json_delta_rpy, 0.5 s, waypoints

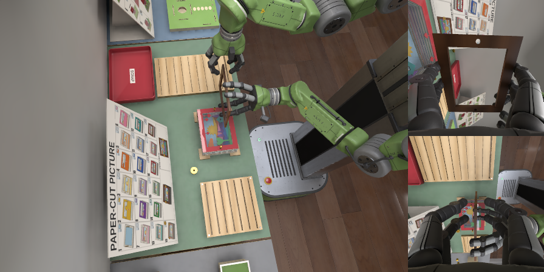R 458 -144 230, 1 0 -100, -100 0 -1, 30, tips 18 -23 146, 18 23 146, -18 23 147, -18 -23 147. L 461 -51 167, 100 -1 0, 0 -1 100, 125, tips 19 73 147, 18 -69 147, -18 -69 147, -18 72 147. Base. Camera 621 342 941, -9 -34 -94, -99 13 5

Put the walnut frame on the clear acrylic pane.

{"right": {"position": {"x": 13.2, "y": -44.9, "z": -9.0}, "rotation": {"roll": -0.4, "pitch": 0.6, "yaw": 9.6}, "grip": 0.29, "thumb": {"thumb_x": 0.0, "thumb_y": -3.5, "thumb_z": 0.0}, "index": {"index_x": 0.0, "index_y": 3.0, "index_z": 0.0}, "middle": {"middle_x": 0.0, "middle_y": 3.0, "middle_z": 0.0}, "ring": {"ring_x": 0.0, "ring_y": -3.5, "ring_z": 0.0}}, "left": {"position": {"x": 3.3, "y": 24.2, "z": -3.5}, "rotation": {"roll": 0.0, "pitch": 18.6, "yaw": 0.4}, "grip": 0.87, "thumb": {"thumb_x": 0.0, "thumb_y": -17.7, "thumb_z": 4.5}, "index": {"index_x": 0.0, "index_y": 29.9, "index_z": 4.1}, "middle": {"middle_x": 0.0, "middle_y": 30.0, "middle_z": 4.0}, "ring": {"ring_x": 0.0, "ring_y": -30.1, "ring_z": 5.5}}, "base": {"forward": 0.1, "left": 0.0, "turn_left": 0.0}}
